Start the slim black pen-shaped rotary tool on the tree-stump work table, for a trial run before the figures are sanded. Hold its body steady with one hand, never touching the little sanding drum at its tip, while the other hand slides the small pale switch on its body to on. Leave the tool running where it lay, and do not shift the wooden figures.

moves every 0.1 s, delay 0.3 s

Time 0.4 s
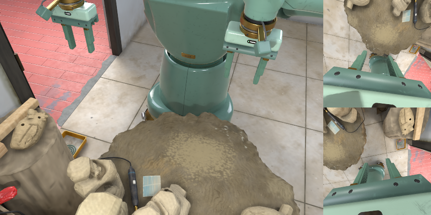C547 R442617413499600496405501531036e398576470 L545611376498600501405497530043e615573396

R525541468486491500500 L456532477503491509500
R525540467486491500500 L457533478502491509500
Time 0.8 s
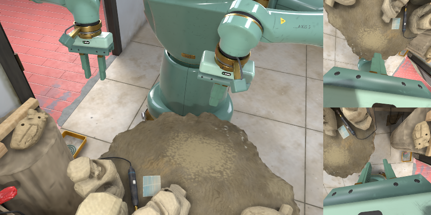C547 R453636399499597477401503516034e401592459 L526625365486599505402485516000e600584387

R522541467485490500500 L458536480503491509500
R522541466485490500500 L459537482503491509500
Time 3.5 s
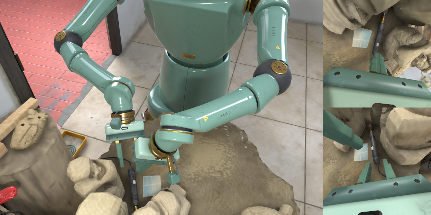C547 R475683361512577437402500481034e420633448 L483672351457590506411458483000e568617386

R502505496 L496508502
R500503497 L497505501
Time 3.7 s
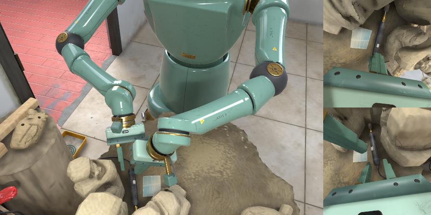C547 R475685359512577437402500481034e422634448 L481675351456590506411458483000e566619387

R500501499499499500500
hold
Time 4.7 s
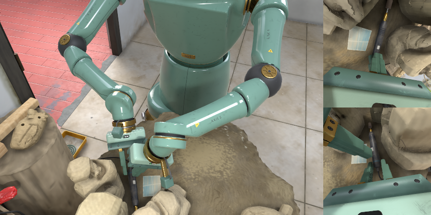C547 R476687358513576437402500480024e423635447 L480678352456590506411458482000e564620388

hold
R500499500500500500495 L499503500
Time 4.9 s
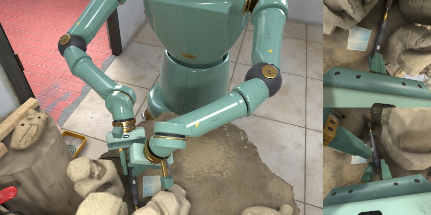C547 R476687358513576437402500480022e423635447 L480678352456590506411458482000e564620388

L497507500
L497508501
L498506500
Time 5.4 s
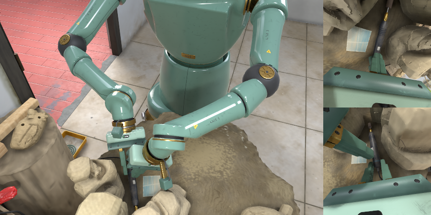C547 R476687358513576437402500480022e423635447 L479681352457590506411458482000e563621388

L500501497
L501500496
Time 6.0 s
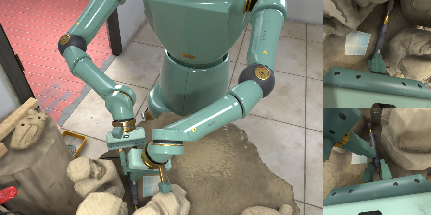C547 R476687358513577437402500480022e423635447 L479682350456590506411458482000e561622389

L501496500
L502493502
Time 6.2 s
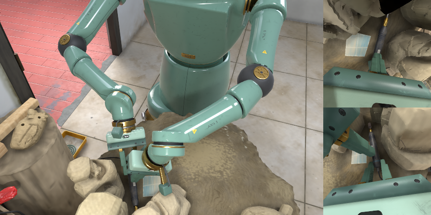C547 R476687357513576437402500481022e423635447 L479682349456590506411458482000e560622389

L504488503
L506486503
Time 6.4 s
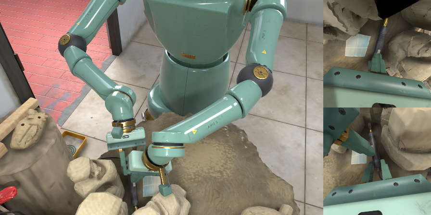C547 R476687357513576437402500481022e423635447 L479682349456590506411458482000e560622389

L506487502
L505490502
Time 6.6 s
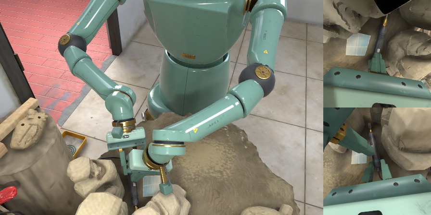C547 R476687358513576437402500480022e423635447 L479681349456590506411458482000e561621389

L503493501
hold
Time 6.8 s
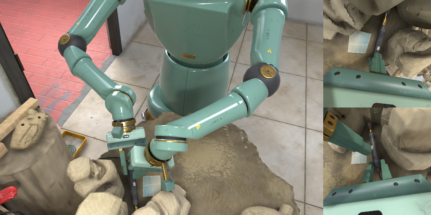C547 R476687358513577437402500480022e423635447 L481678350456590505411458482000e563620388

hold
hold
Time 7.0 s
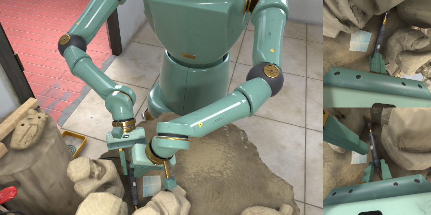C547 R476687358513577437402500480022e423635447 L482676350456590505411458482000e565619387

hold
hold
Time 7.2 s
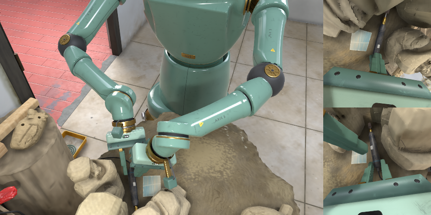C547 R476687358513577437402500480022e423635447 L482676350456590506411458482000e566619387

hold
hold
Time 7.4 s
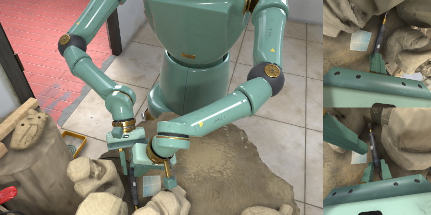C547 R476687358513577437402500480022e423635447 L482676350456590506411458482000e566619387

hold
hold
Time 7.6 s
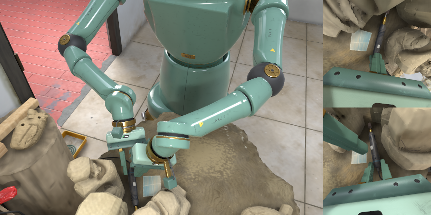C547 R476687358513577437402500480022e423635447 L482676350456590506411458482000e566619387

hold
R500499501500500500512
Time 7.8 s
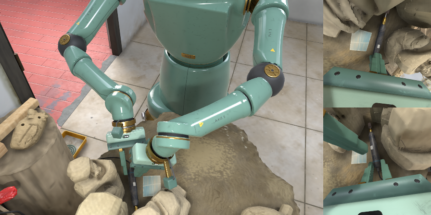C547 R476687358513577437402500480022e423635447 L482676350456590506411458482000e566619387

hold
hold
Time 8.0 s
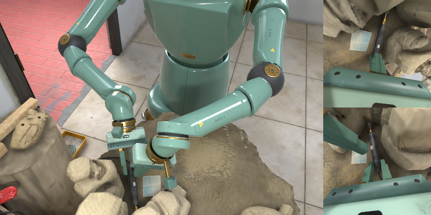C547 R476687358513577437402500480022e423635447 L482676350456590506411458482000e566619387

hold
hold
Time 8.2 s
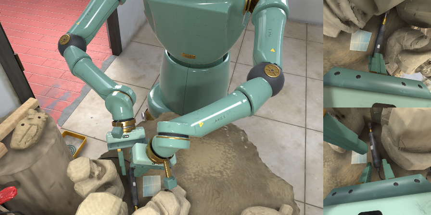C547 R476687358513577437402500480034e423635447 L482676350456590506411458482000e566619387

L502495501
L505489501
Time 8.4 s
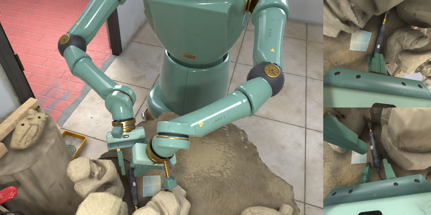C547 R476687358513577437402500480034e423635447 L482676350456590506411458482000e566619387

R500497502 L508482502
R500494505 L511476503
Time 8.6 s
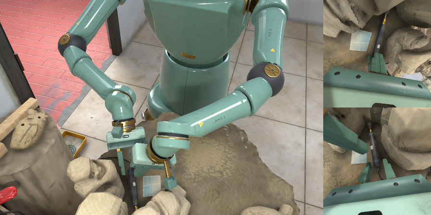C547 R476687358513577437402500480034e423635447 L482676350456590506411458482000e566619387

R498484511 L513471503
R497473518 L514468503e519481494
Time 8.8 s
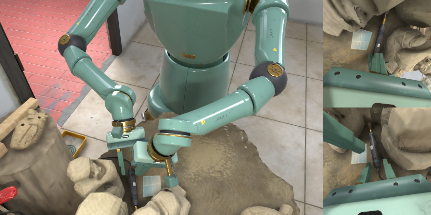C547 R476686358513577437402500480034e423635447 L483672350456590505411458482000e568617386

R496461523 L515467503
R496453525500500500536e478477508 L515467503500501500540
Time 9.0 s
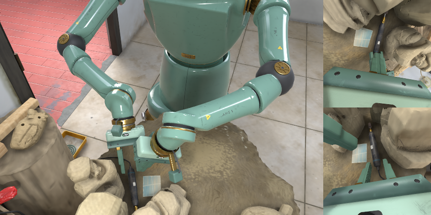C547 R476685359513577437402500480034e422634448 L485668351456590505411458482000e570616386

R496449524e480473506 L514467503500500500540
R496449523e483472505 L514469503500500500540
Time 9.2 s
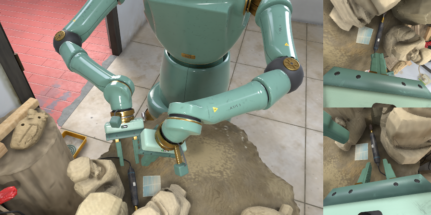C547 R475679363513576437402500481034e419633449 L488661351456590505411458482000e574613384

R498456518 L511476503500500500536
R499466513 L508482502
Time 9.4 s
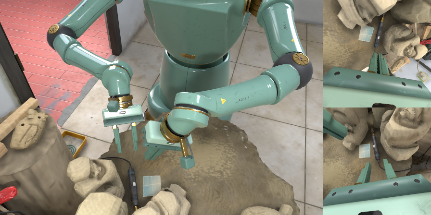C547 R473666369513576437402500481067e412626452 L492653352456590505411457483034e580607383

R499480508 L505490501
hold
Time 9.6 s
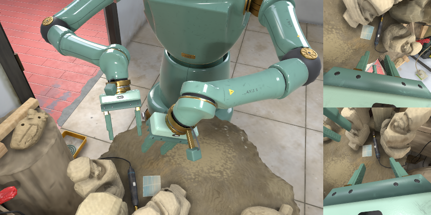C547 R473659373513576437402500481070e410623453 L494649352456590505411457483058e581605383

L500499501
hold
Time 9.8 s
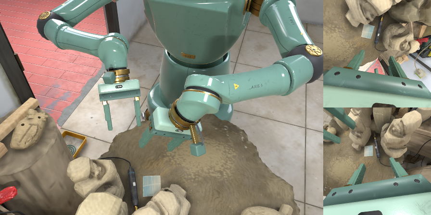C547 R472653375513576437402500481070e409619453 L495646353456590505411457483070e583603383

hold
hold
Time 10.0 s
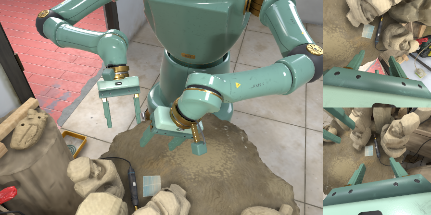C547 R472652375513577437402500481070e408618453 L496645353456590505411457483070e584603383

hold
hold
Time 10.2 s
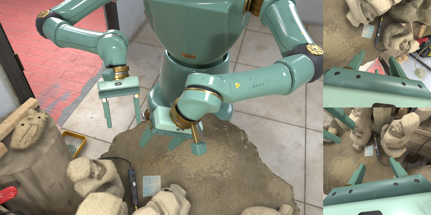C547 R472652375513577437402500481070e408618453 L496645353456590505411458483070e584603383

hold
hold
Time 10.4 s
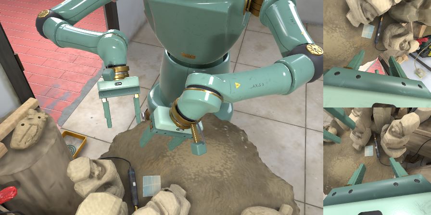C547 R472652375513577437402500481070e408618453 L495645353456590505411458483070e584603383

hold
hold
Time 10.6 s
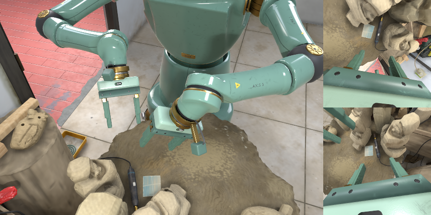C547 R472652375513577437402500481070e408618453 L495645353456590505411458482070e584603383

hold
hold
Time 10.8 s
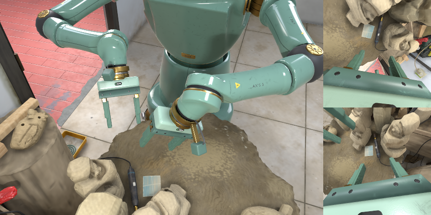C547 R472652375513577437402500481070e408618453 L495645353456590505411458482070e584603383

hold
hold
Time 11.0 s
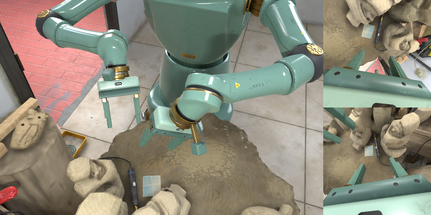C547 R472652375513577437402500481070e408618453 L495645353456590505411458482070e584603383

hold
hold
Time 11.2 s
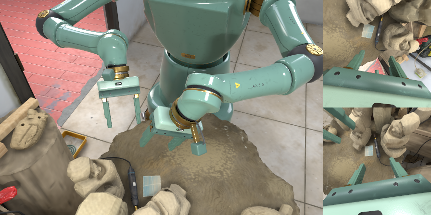C547 R472652375513577437402500481070e408618453 L495645353456590505411458482070e584603383

hold
hold
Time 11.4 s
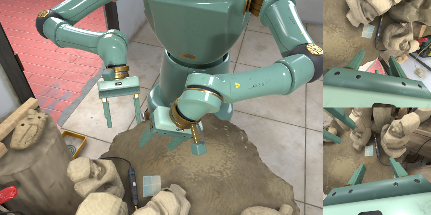C547 R472652375513577437402500481070e408618453 L495645353456590505411458483070e584603383

hold
hold
